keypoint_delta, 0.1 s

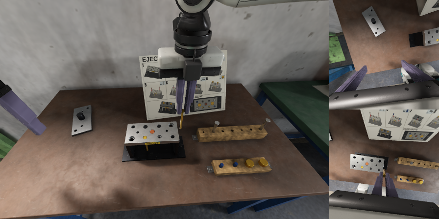R 53 269 274, 1 100 0, 100 -1 7, 10. L -374 257 193, 0 100 0, 100 0 0, 128. Base. Camera 507, 0 71 71, 100 0 0

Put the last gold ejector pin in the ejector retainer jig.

R456502489508500501488500499 L500500500500500500500501500 B500500500
